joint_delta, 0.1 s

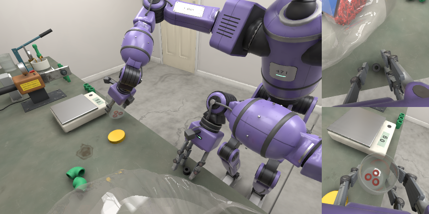R joints -40 124 45 103 -116 72 127, 543 -540 79, 12 -61 -78, -98 -21 1, 76. L joints 100 40 -76 120 40 -89 -75, 541 -81 33, 48 -11 -87, 3 -99 14, 44. Torso joints 303. Camera 818 137 538, -53 -62 -58, -73 68 -7

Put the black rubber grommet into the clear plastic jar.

R536492505571480509468488 L500500500500500500500469
